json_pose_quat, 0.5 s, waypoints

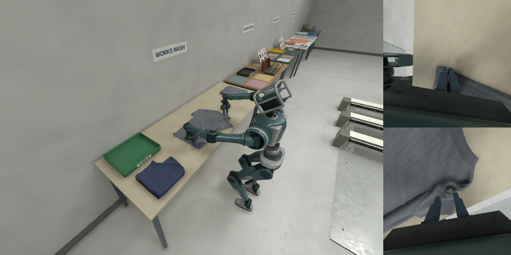R 512 -232 84, -17 4 -98, -34 -94 2, 30. L 513 340 39, -43 0 -90, 90 0 -43, 4. Base. Camera -132 1189 1110, 49 -61 -62, -79 -62 -2
{"right": {"position": [0.512, -0.232, 0.084], "rotation": [0.006, -0.981, 0.173, 0.088], "gripper": 0.030}, "left": {"position": [0.513, 0.340, 0.039], "rotation": [0.156, -0.691, -0.689, 0.154], "gripper": 0.004}, "base": [0.000, 0.000, 0.000]}

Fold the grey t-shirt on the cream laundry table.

{"right": {"position": [0.506, -0.227, 0.083], "rotation": [0.003, -0.932, 0.355, 0.069]}, "left": {"gripper": 0.006}}
